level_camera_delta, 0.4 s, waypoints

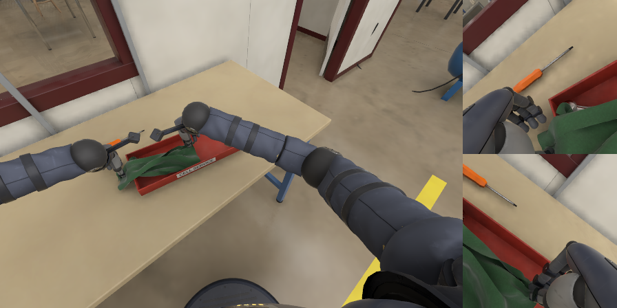R -148 526 462, -1 100 3, -50 -3 86, 0, tips 14 40 125, 21 49 125, 5 50 125, -13 47 121, -27 49 109. L -360 555 375, 3 100 2, 59 0 -81, 35, tips 15 -22 124, 21 -71 126, 4 -72 125, -12 -72 121, -28 -74 109. Base. Camera 585, 0 79 62, 100 0 0

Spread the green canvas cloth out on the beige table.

R500500500500500500501t503522491i499489495m500496498r500500500l500501500 L500511500500500500501t500500500i500500500m500501500r500500500l500500500 B500500500
